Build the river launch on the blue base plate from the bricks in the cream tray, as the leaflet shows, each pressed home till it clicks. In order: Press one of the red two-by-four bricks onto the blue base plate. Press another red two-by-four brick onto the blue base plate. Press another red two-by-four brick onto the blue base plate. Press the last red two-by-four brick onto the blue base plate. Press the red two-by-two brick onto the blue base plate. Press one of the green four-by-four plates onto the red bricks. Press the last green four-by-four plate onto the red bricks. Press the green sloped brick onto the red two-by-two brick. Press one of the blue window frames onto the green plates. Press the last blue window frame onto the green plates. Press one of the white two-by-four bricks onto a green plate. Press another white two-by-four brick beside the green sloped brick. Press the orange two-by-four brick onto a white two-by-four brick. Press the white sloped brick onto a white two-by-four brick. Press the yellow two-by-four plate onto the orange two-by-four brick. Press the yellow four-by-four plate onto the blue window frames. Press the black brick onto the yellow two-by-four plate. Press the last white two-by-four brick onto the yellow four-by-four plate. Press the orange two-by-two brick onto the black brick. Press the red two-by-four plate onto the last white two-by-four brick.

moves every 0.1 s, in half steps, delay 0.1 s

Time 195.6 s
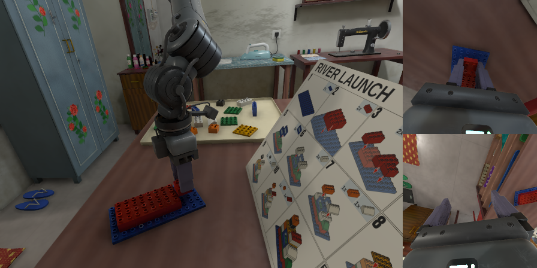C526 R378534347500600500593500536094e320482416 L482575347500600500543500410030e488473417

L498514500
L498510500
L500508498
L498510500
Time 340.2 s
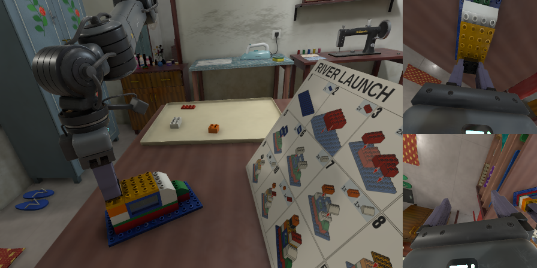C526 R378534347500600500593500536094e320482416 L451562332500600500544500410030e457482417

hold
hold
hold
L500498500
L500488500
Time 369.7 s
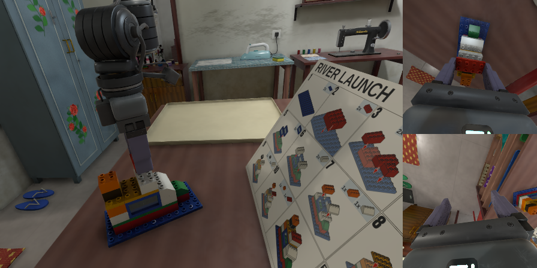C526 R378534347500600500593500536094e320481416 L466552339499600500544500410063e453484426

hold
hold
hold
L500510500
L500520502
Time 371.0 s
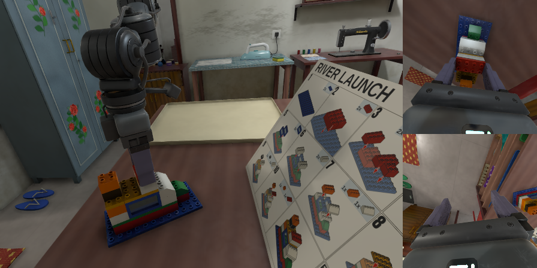C526 R378534347500600500593500536094e320481416 L465559339500600500544500410063e456484425

hold
hold
hold
L495512505
L500502502502500500510
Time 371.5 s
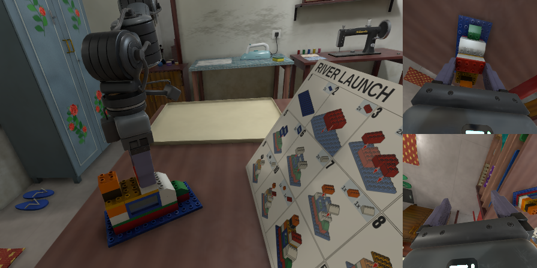C526 R378534346500600500593500536094e320481415 L465560339500600500544500410063e456484426

L500500500502500500509
hold
hold
hold
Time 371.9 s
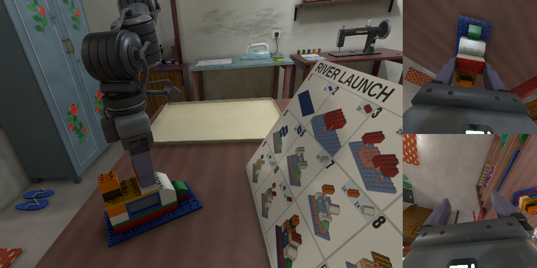C526 R378534347500600500593500536094e320482416 L465560339500600500544500410071e456484425

hold
L500498500
L500490500
L500478500
L502456502
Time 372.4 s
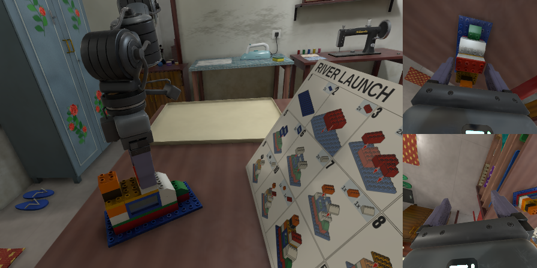C526 R378534347500600500593500536094e320482416 L465559339500600500544500410072e456484425

L503440508500500500522
L507438525
L514444546500500500500
L523464572
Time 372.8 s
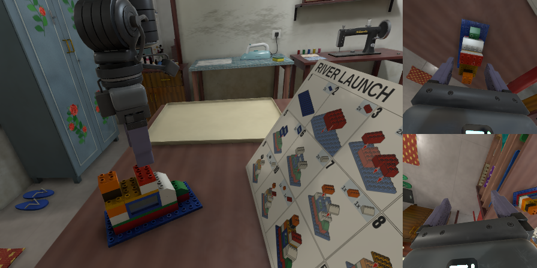C526 R378534346500600500593500536094e320481416 L466547341500600500544500410072e451485428

L531486591
L534498599
L532500595
L527500584
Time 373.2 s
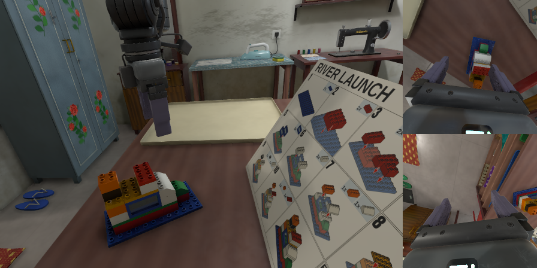C526 R378534347500600500593500536094e320482416 L473542360500600500544500410094e442485442

L523500570
L518500549
L510502530
L504500513
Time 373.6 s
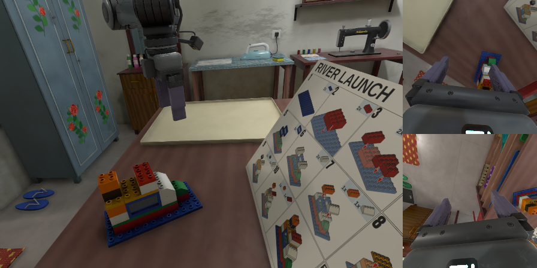C526 R378534347500600500593500536094e320481416 L478542375500600500544500410094e435483451

hold
hold
hold
hold
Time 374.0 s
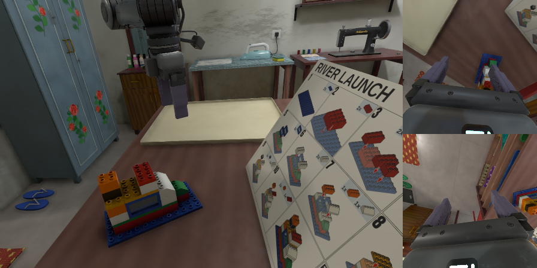C526 R378534347500600500593500536094e320481416 L478542377500600500544500410094e434483452

hold
hold
hold
hold
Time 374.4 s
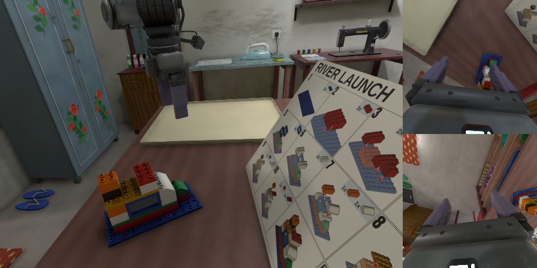C526 R378534347500600500593500536094e320481416 L478542377500600500544500410094e434483452

hold
hold
hold
hold
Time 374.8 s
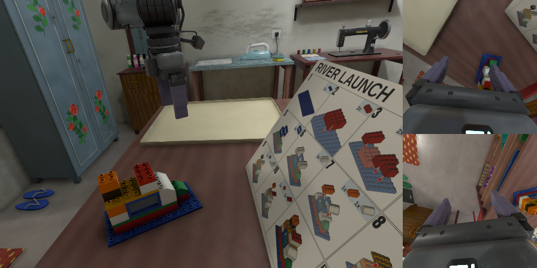C526 R378534347500600500593500536094e320481416 L478542377500600500544500410094e434483452

done
